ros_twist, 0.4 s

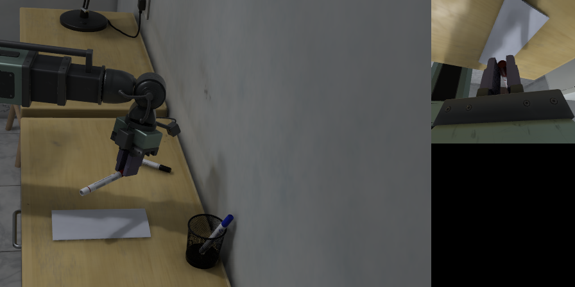R 501 -133 876, -21 -15 -97, 59 -81 0, 14. Camera 272 -1347 1725, 28 81 -52, 96 -24 15

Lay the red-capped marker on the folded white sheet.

twist: {linear: {x: 0.000, y: 0.000, z: -0.101}, angular: {x: 0.00, y: 0.00, z: 0.00}}
gripper: {position: 0.000}
